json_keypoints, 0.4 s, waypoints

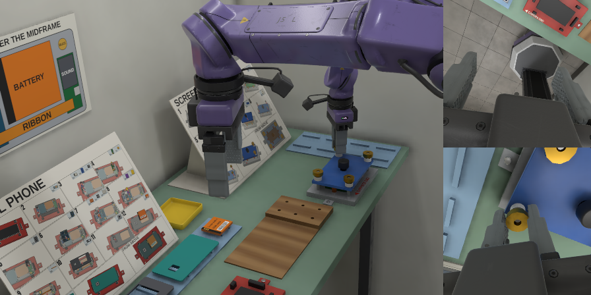R 377 -485 73, 1 0 -100, -30 95 -1, 27. L 518 277 394, 0 0 -100, 0 -100 0, 94. Base. Camera 328 1031 803, 22 -88 -43, -97 -21 -7
{"right": {"points": [376.0, -484.9, 193.4, 384.2, -507.7, 73.5, 370.1, -463.1, 73.2]}, "left": {"points": [517.4, 276.6, 514.4, 517.5, 219.7, 394.3, 517.5, 333.7, 394.4]}, "base": [0.0, 0.0, 0.000]}

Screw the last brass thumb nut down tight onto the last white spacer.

{"right": {"points": [376.9, -484.4, 192.3, 395.8, -510.1, 72.5, 360.2, -459.5, 72.1]}, "left": {"points": [517.5, 276.8, 514.3, 517.7, 219.9, 394.3, 517.7, 333.9, 394.3]}}
